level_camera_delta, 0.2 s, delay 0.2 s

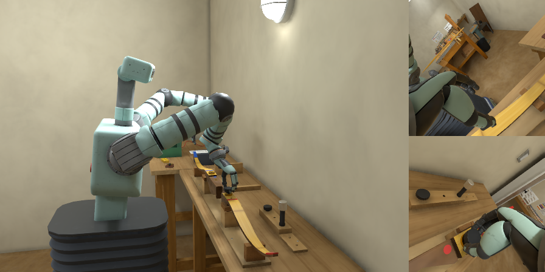R 89 444 1309, -1 100 0, 58 0 -81, 26, tips 13 19 104, 18 58 105, 3 59 105. L -17 365 1814, 1 100 1, 98 -1 18, 58, tips 13 -4 105, 17 -74 105, 3 -75 106. Base. Camera 583, 0 18 98, 100 1 0

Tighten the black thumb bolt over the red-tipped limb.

R499499499500608499485t502519494i499486496m500494498 L500500499500500500501t500500500i500500500m500500500 B500500500
